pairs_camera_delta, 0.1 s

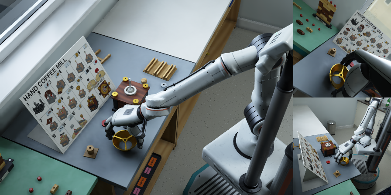R -87 172 1650, 1 67 75, -91 -31 28, 109, tips 21 1 177, 34 131 178, 9 131 178, -14 57 93, -30 55 85. Base. Camera 1389, -1 -67 -74

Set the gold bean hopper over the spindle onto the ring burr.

position x=+0 y=+0 z=+0 grip=-8 thumb thumb_x=+0 thumb_y=+4 thumb_z=+0 index index_x=+0 index_y=-5 index_z=+0 middle middle_x=+0 middle_y=-5 middle_z=+0 ring ring_x=+0 ring_y=+0 ring_z=+0 little little_x=+0 little_y=+0 little_z=-1 | base forward=+0 left=+0 turn_left=+0.0
